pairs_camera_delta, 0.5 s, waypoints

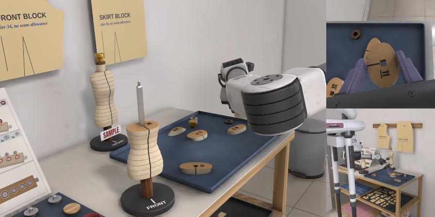R 263 4 1101, 31 47 83, 92 8 -38, 54. Base. Camera 1213, -5 -95 -30

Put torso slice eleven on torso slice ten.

position x=-91 y=-75 z=-51 rotation rx=-1.8 ry=-32.2 rz=-10.5 grip=-3 | base forward=+0 left=+0 turn_left=+0.0
